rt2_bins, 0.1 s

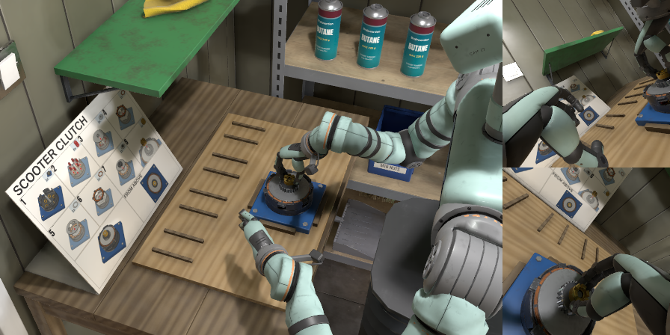R 411 -151 102, -1 2 -100, 95 -33 -1, 21, tips 12 22 104, 20 55 105, 6 54 105. L 430 52 116, 36 -54 -76, -72 36 -60, 33, tips 13 -8 92, 13 -70 92, 6 -37 62. Base. Camera 155 796 1043, 26 -69 -68, -94 -35 0

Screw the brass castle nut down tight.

0 127 128 128 128 128 111 191 128 126 129 128 129 129 128 128 128 128 128 128 128 128 128 150 128 128 128 128 128 128 128 128 128 128 128 128
